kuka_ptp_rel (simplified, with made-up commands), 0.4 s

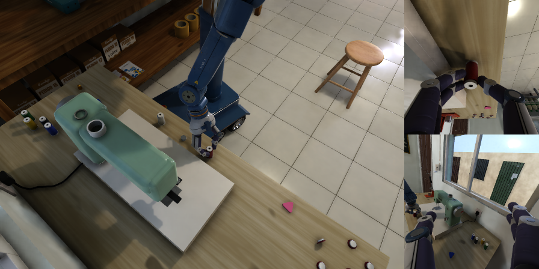R joints 153 15 128 109 -63 -89, 557 -71 461, 56 82 -10, 81 -52 27, 126, tips 0 -75 146, 12 74 147, -12 74 147. L joints 118 56 101 -116 -39 55, 400 569 51, 1 42 -91, -100 3 0, 19, tips 0 18 145, 12 -17 146, -12 -18 146. Torso joints 798. Camera 709 879 813, -36 -41 -84, -78 62 3

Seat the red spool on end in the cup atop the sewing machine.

R: PTP_REL {A1 0.00, A2 0.05, A3 0.00, A4 -0.03, A5 0.02, A6 -0.01}
L: PTP_REL {A1 14.90, A2 8.69, A3 5.33, A4 2.16, A5 -12.33, A6 -12.10}
L: GRIP(4.2)
L: SET_thumb({thumb_x 0.0, thumb_y -1.4, thumb_z -0.3})
L: SET_index({index_x 0.0, index_y 1.9, index_z -0.4})
L: SET_middle({middle_x 0.0, middle_y 1.6, middle_z -0.3})
